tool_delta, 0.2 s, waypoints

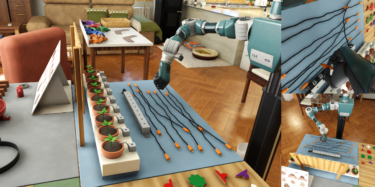R 100 505 1193, -61 76 22, 33 49 -81, 0, tips 18 35 106, 19 56 108, 6 45 63, -10 43 56, -22 42 51. Base. Camera 1414, 2 42 91, 100 -5 0

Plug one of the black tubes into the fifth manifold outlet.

R456518510509489531501t503520489i504481487m500500500r500500499l501498502 B500500500
